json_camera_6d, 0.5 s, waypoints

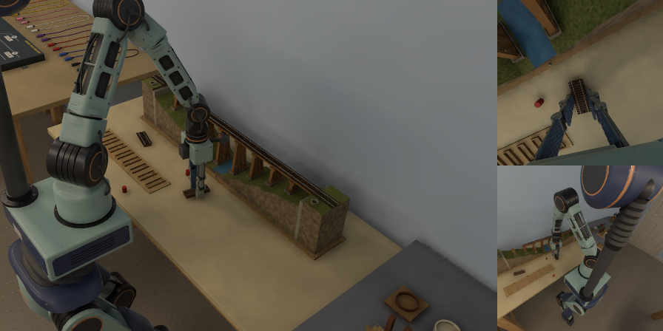R -157 64 1687, -5 79 61, 48 56 -68, 30. Base. Camera 1112, 6 -79 -61
{"arm": {"position": [-0.157, 0.064, 1.687], "rotation": [0.877, -0.255, 0.406, 0.477, 0.557, -0.680], "gripper": 0.030}, "base": [0.000, 0.000, 0.000]}

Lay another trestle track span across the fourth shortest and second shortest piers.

{"arm": {"position": [-0.171, -0.036, 1.678], "rotation": [0.666, -0.425, 0.613, 0.744, 0.441, -0.503], "gripper": 0.000}, "base": [0.000, 0.000, 0.000]}
